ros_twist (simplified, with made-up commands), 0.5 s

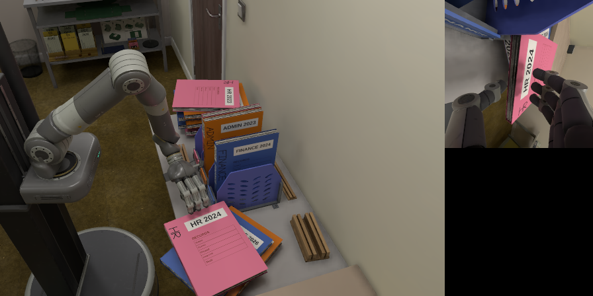R 517 -48 110, 37 -70 -61, 31 -52 80, 50, tips 0 -37 176, 30 36 178, 0 36 178, -30 36 178. Base. Camera 578 -915 1181, 3 74 -67, 100 -3 1

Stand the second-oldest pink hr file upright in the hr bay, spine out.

twist: {linear: {x: 0.005, y: -0.014, z: -0.014}, angular: {x: -0.01, y: -0.06, z: -0.03}}
gripper: {position: 0.050}
thumb: {thumb_x: 0.000, thumb_y: 0.000, thumb_z: 0.000}
index: {index_x: 0.000, index_y: 0.000, index_z: 0.000}
middle: {middle_x: 0.000, middle_y: 0.000, middle_z: 0.000}
ring: {ring_x: 0.000, ring_y: 0.000, ring_z: 0.000}
cmd_vel: {linear: {x: 0.000, y: 0.000}, angular: {z: 0.000}}
